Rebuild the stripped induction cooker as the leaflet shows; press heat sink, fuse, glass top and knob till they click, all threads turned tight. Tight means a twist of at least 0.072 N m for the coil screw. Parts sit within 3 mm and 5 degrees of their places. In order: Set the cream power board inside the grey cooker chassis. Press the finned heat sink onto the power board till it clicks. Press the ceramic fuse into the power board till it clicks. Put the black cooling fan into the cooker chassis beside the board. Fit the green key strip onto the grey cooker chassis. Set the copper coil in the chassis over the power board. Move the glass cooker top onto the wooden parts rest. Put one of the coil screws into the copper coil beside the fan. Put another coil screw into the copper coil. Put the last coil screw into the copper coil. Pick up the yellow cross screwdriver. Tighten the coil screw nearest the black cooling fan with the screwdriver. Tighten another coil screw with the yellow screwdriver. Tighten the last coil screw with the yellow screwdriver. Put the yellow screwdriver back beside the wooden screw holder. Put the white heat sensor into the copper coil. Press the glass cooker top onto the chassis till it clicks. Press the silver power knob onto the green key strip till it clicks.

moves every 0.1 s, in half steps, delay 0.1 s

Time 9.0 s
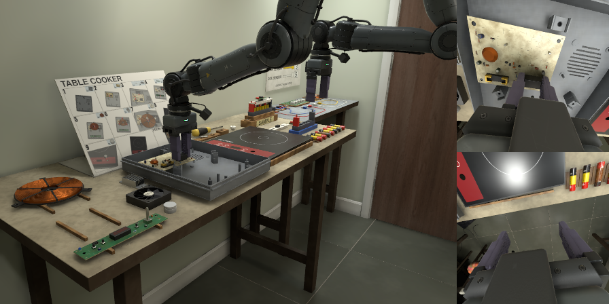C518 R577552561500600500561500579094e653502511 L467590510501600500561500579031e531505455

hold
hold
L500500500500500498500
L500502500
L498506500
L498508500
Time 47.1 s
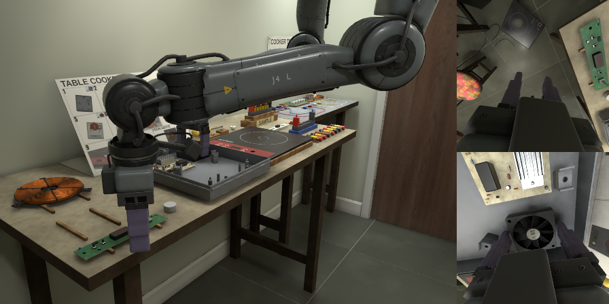C518 R474591536500600500421500561088e556510512 L468578375500600501479499598040e555506386

R500458500
R500478500
hold
hold
R498480500
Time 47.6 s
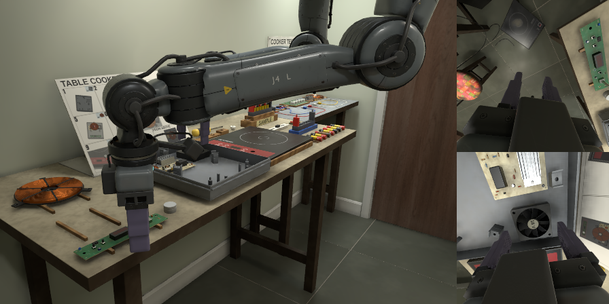C518 R474584536500600500421501561088e556510509 L468578375500600501479499598040e555506386

R498464500
R500476500
hold
R500500500
hold
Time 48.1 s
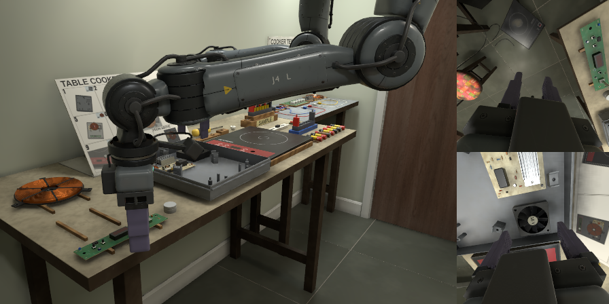C518 R474579536500600500421501561088e556510507 L468578375500600501479499598040e555506386

hold
B500500496
B500501489
B501502482
B501503475
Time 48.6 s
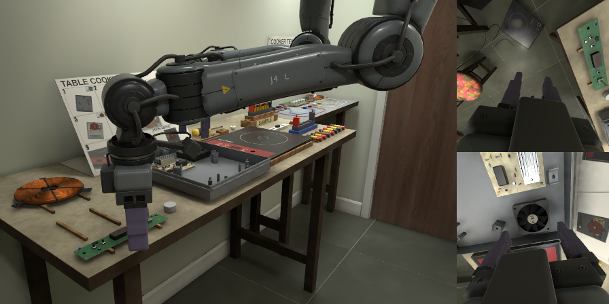C518 R475579538500600500422501562088e557510507 L467578377500600501480499598040e555506386

R500500500 B501504468
B502504461
B502505454
B502506448
B502506443
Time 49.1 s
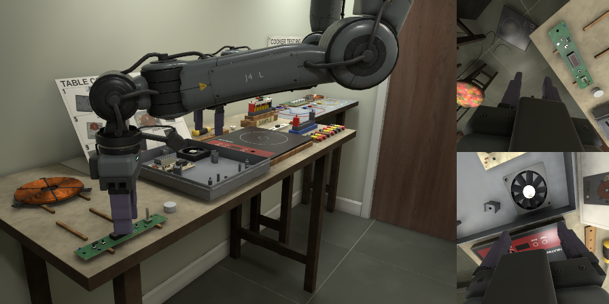C518 R488579548500600499431501572088e565510507 L458578390500600501494499600040e546506388

B502506438
B503507434
B503508429
B503508426
B503508423
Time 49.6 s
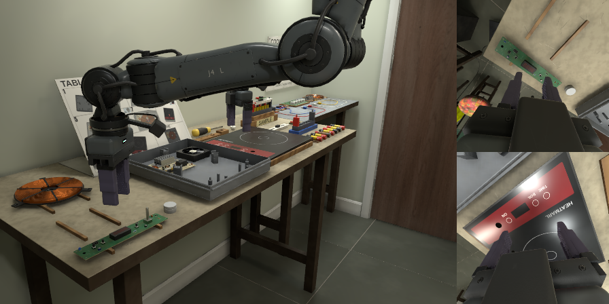C518 R514579563500600499451501587088e579510504 L447578417501600501519499598040e532506393

B504508421
B504509420
B503509419
B503508418
B504508419
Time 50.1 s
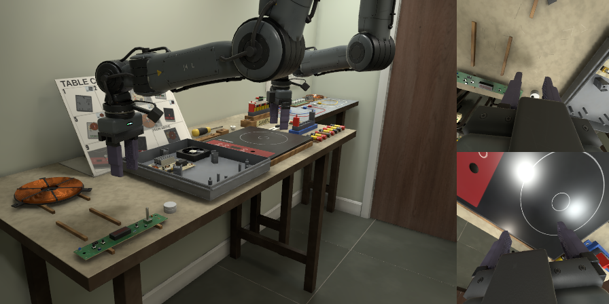C518 R555579572500600499483501598088e598510494 L443578457501600500550499586040e513506408

B504509421
B503508423
B503508425
B503508428
B503507433
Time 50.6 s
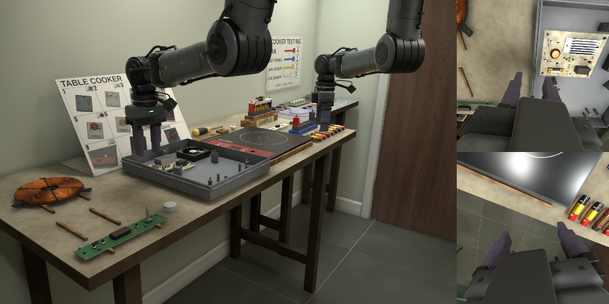C518 R589579569500600499510501599088e608510484 L450578489501600500572499569040e505506421

B503506437
B502506442
B502506447
B502505453
B502504460
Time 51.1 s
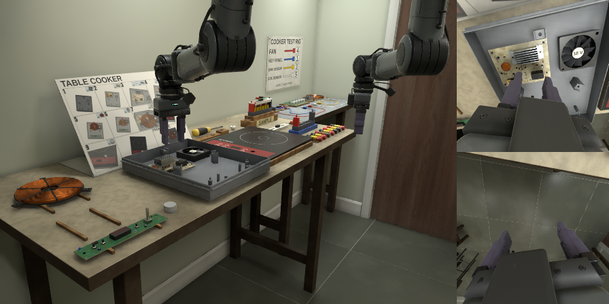C518 R617579559500600500533501594088e615510472 L462578515501600500586499550040e500506435

B501504466
B501503473
B501502480
B500501488
B500501495
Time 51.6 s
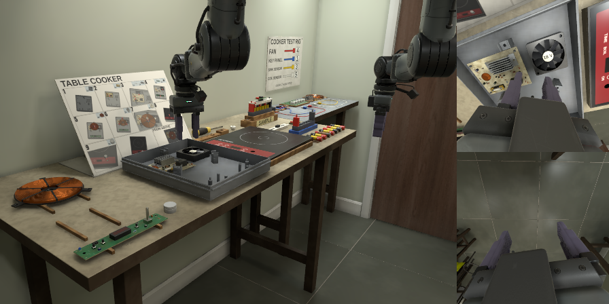C518 R630579551500600500545501589088e617510465 L471578526501600500592499539040e499506443

hold
hold
hold
hold
hold
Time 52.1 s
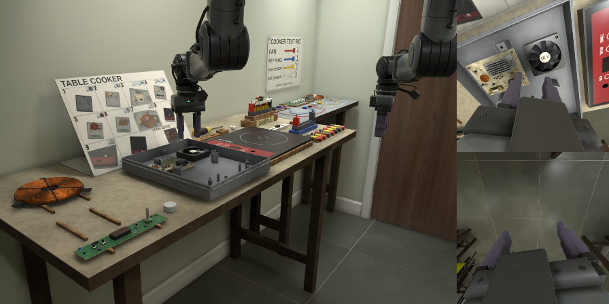C518 R631579551500600500545501589088e618510464 L472578527501600500592499539040e499506443

hold
hold
Le493502495
hold
Le487502492
hold
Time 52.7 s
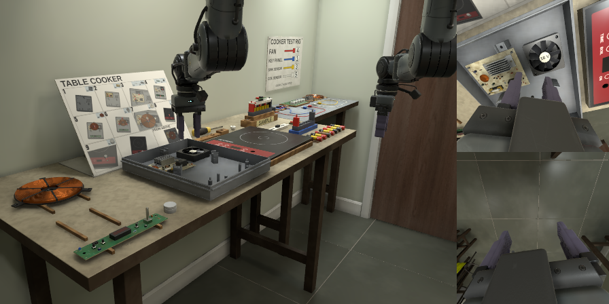C518 R631579551500600499545501589088e618510464 L471578527501600500592499539040e498506442

Le485500495
L500500500500500500516
L494500468500508500500e493506472
L488502422500520498500
L480504390500528500500
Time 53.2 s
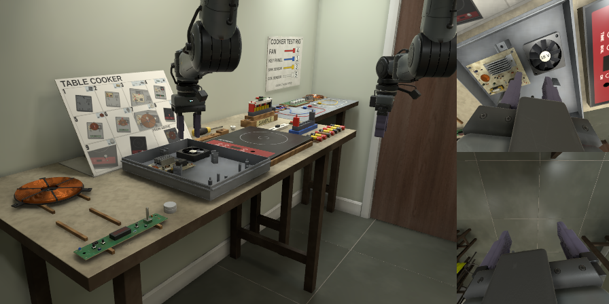C518 R631578551500600500545500589088e618510464 L471578522501600500594499534049e495508434

L479504384500530500500
L479504386500530500500
L479504386500532500500
L479502386500530500500
L480502388500530500500
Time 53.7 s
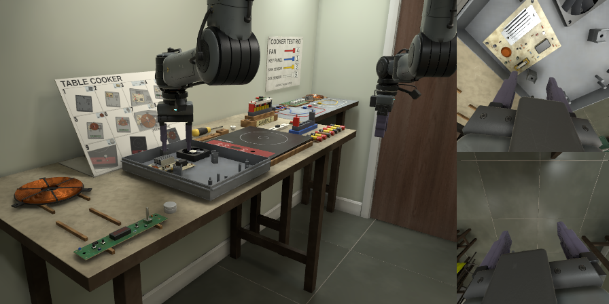C518 R631579551500600499545501589088e618510464 L465578494500600501600499508056e502510413

L480504388498530500500
L480504388498530500500
L480502388500530500500
L481502386500530500500
L479504386500530502500e518486459
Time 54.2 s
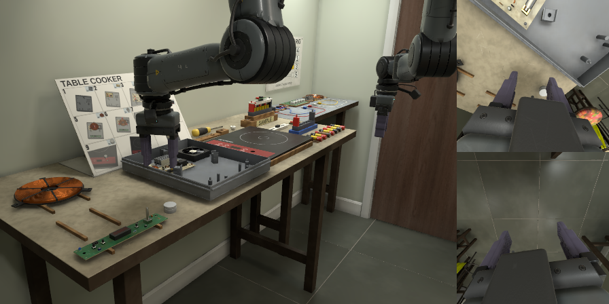C518 R631579551500600499545501589088e618510464 L459579459501600501597500476056e516506396

L478504388500528502500e504486456
L476502388498528500500e502484456
L482502389498530500500
L483502387500530500500
L479502386500530500500
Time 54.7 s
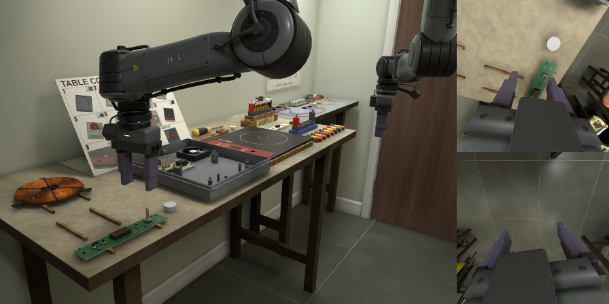C518 R631579551500600500545501589088e618510464 L453580431500600500588500452056e516501384

L483508417500522500500
L494520466e496488479
L500520498e502500500
L501508504500500500500
hold
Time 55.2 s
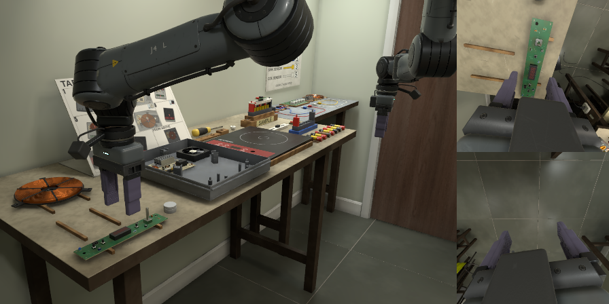C518 R631579551500600500545501589088e618510464 L450583414500600500579500439056e514496373

hold
L500504500
L500526500
L500548498500500498500
L502556498
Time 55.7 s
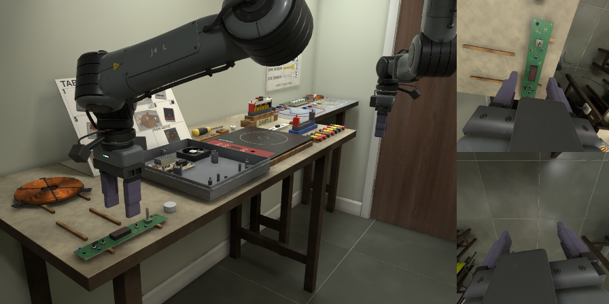C518 R631579551500600500545501589088e618510464 L450585414500600500579500439056e513496372

L502552502
L500540500
L500526498
L500512500
hold
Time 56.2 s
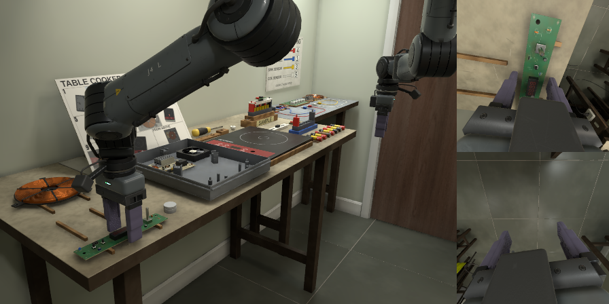C518 R631579551500600500545501589088e618510464 L450598413501600500579499439056e509496372

hold
hold
L500500500500500500460
L500500500500500500460
L500500500500500500460
L500500500500500500460
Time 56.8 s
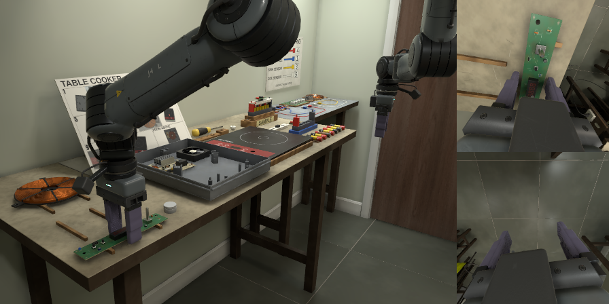C518 R631579551500600500545501589088e618510464 L450598413501600500579500439044e509496372

L500500500500500500460
hold
L500494500
L500462500
L503432505e529500506
L518430524
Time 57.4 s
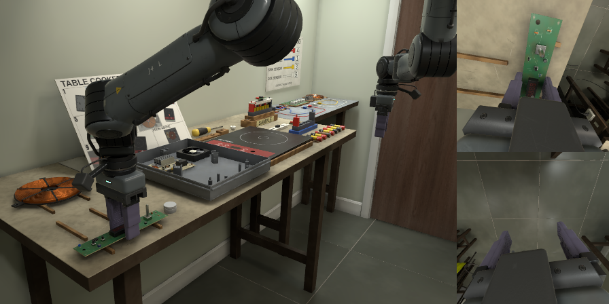C518 R631579551500600500545501589088e618510464 L450592414500600500579500439039e512496372

L537446550
L552468573
L559486586
L563494589
L561498589
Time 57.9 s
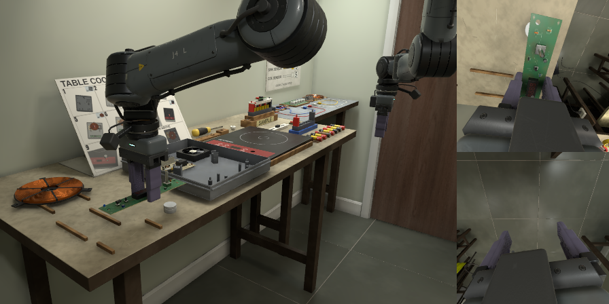C518 R631579551500600500545501589088e618510464 L461582428501600500579499439039e519497376

L561502589
L561502589
L563502587
L563502587
L563502587500498500500
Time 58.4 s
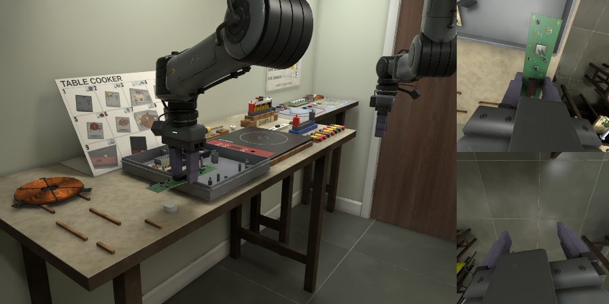C518 R631579551500600500545501589088e618510464 L478582453501600500579499439039e512499377

L563502589
L563504587
L563504589
L561504589502500500500
L558506582
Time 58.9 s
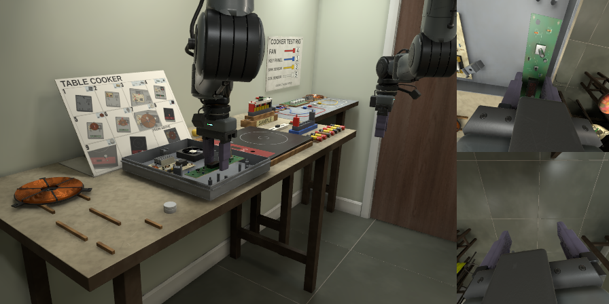C518 R631579551500600500545501589088e618510464 L496583477500600500580500440039e500505391

L536514549
L512520514
L498514498500500500500
hold
hold
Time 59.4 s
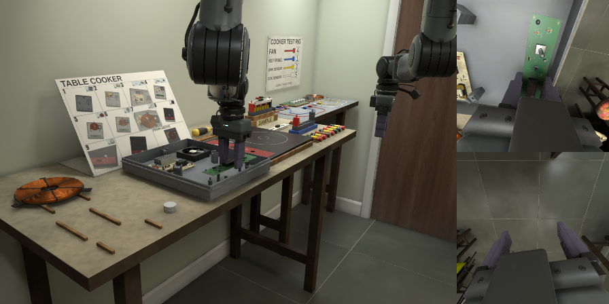C518 R631579551500600499545501589088e618510464 L504587488500600500580500440039e497508402

hold
hold
L502504500500500498500
L502508500501500496500
L500510500
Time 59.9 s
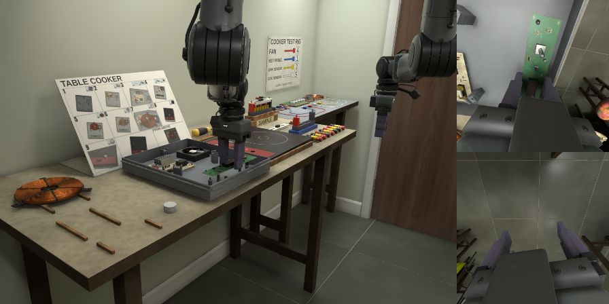C518 R631579551500600500545501589088e618510464 L504587489501600500580499439039e497508402

L498510500
L498510500
L500510500
L500510500
L500508500
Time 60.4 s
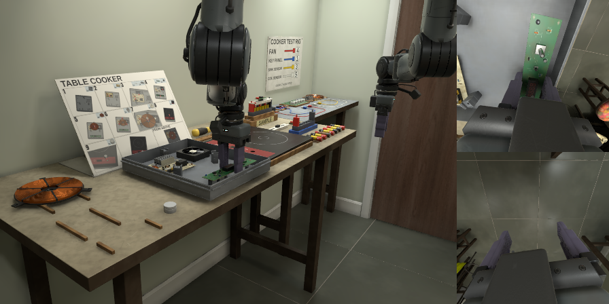C518 R631579551500600500545501589088e618510464 L504591489502600500580499439039e498508403

L500504500
hold
hold
L500500500500500500510
L500500500500500500509
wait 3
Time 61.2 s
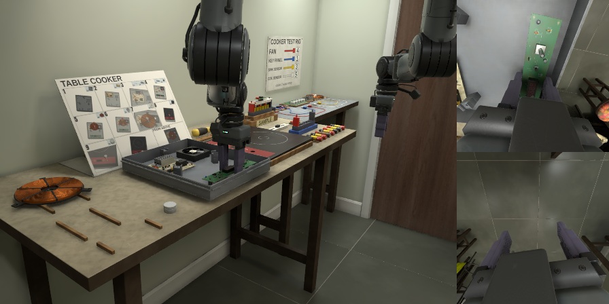C518 R631579551500600500545501589088e618510464 L504591489501600500580499440047e497508403

hold
L500488500
L500468500
L500454500
L500450500
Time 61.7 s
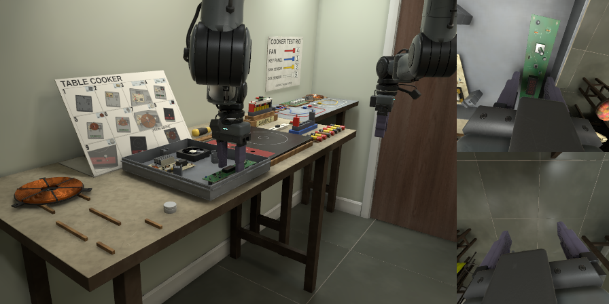C518 R631579551500600500545501589088e618510464 L504586489501600500580499440048e499508401

L500462500
L500484500
hold
hold
hold
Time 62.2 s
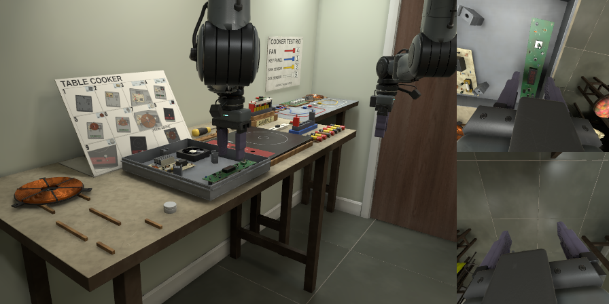C518 R631579551500600500545501589088e618510464 L504580489501600500580499440048e501508400

L454496485500504500530
L408494471500508500500
L391496465500508500500
L392496466500508500500
L392494468500508502500
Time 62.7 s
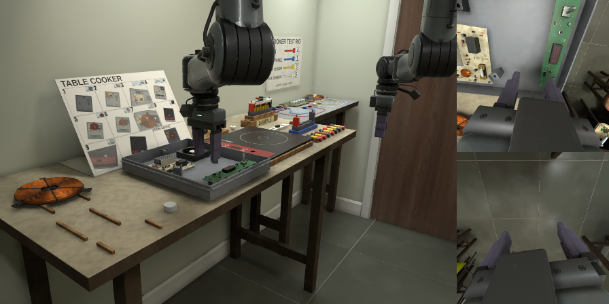C518 R631579551500600500545501589088e618510464 L482579482502600500576499435061e507507398

L392494468500508502500
L390494467500510502500
L392496468500508502500
L392498466500508502500
L392498466500508500500
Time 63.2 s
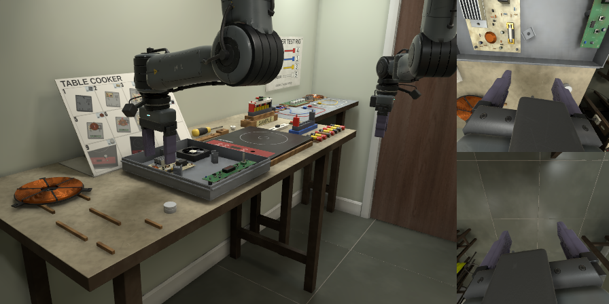C518 R631579551500600500545501589088e618510464 L455578474501600500571500429078e509509406

L392498468500508500500
L392498468500508502500
L391498465500508502500
L391500465500508502500
L392500468500508502500e423490510
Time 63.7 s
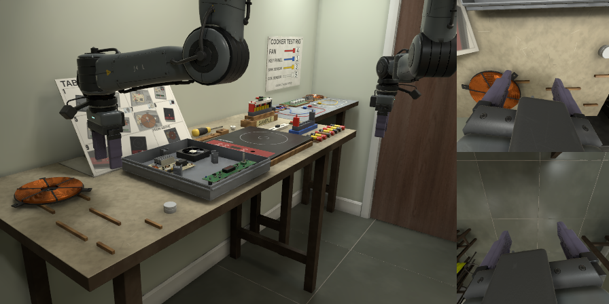C518 R631579551500600500545501589088e618510464 L425578464501600501565500424078e496510416

L394500466498508502500e420486505
L394500466500508502500
L400502469500508502500
L439510480
L481520494
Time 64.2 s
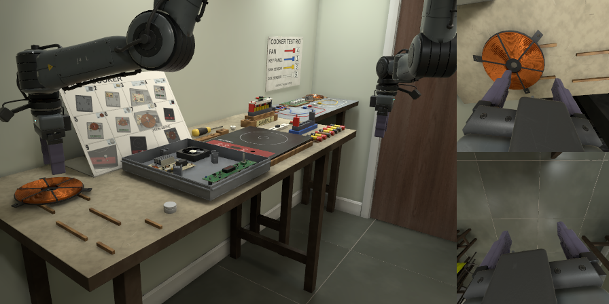C518 R630579551499600499545501589088e617510464 L395579455500600500558500419078e469503417

L504518501
hold
hold
hold
L502526500
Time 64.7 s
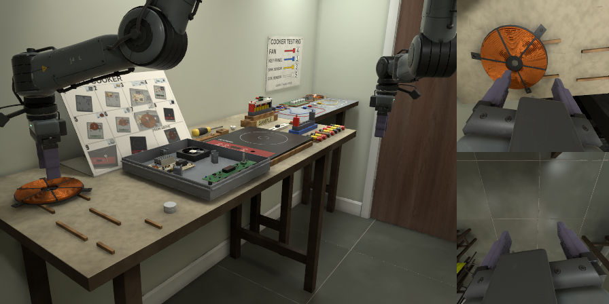C518 R631579551500600500545501589088e617510464 L396581455500600500558500419078e469503417

L502550500502500498500
L502556498
L500550500
L500538500
L500524500
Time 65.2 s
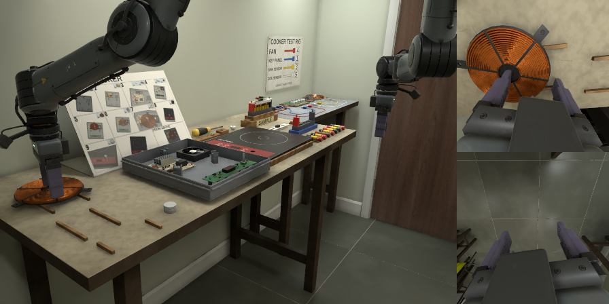C518 R631579551500600500545501589088e617510464 L396594455501600501558500419078e464501416

L500512500
L500504500
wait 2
L500500500500500500460
L500500500500500500460
L500500500500500500460
hold
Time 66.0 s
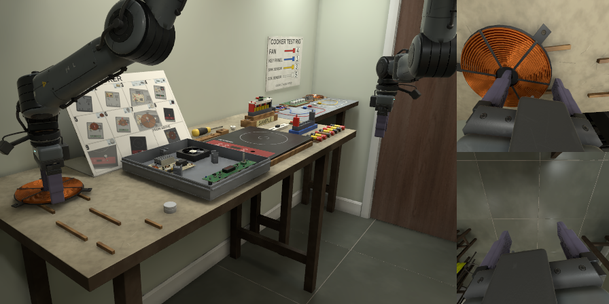C518 R631579551500600500545501589088e618510464 L396596455501600501558500419078e463501416

L500500500500500500460
L500500500500500500490
L500480500500500500490
L500442502500500500490
L509418506e542518502
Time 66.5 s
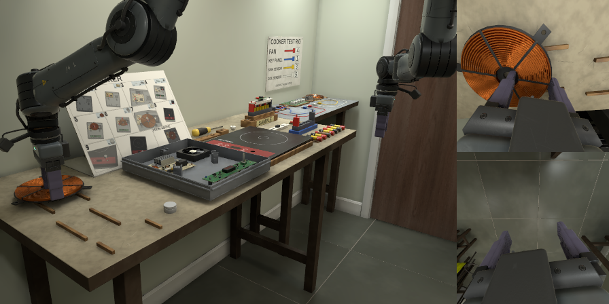C518 R631579551500600500545501589088e617510464 L396593455501600501559500419063e464501416

L526418511e559524513
L555440520500498500500e570526519
L582464530500494500500e584526518
L601482537500492500500e592522511
L606494540500492500500e587516500
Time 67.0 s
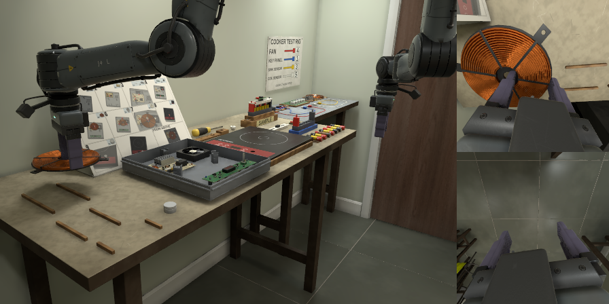C518 R631579551500600500545501589088e618510464 L414576462500600501562501421063e486508419

L604498540500492500500
L602498540500494498500
L604500540500494498500
L604500542500492500500
L604500540502492500500
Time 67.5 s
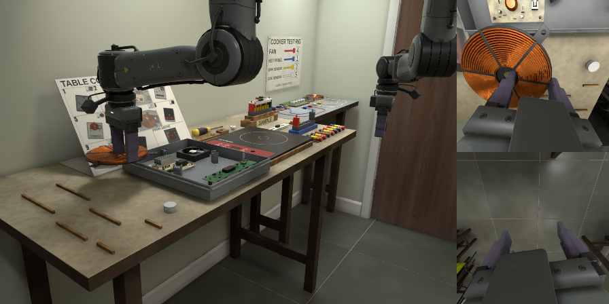C518 R631579551500600500545501589088e618510464 L440576471500600500567500425063e502510415

L602498540502494500500
L604498540500494500500
L602498540500494500500
L602500540502494498500
L604500542502492498500
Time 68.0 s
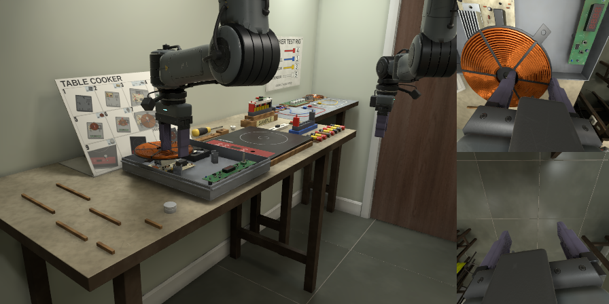C518 R631579551500600499545501589088e618510464 L470576482500600500571500430063e507509405

L599498549502492500500
L588498561502490500500
L544498571500490500500
L481498580500492500500
L444510571502492500500
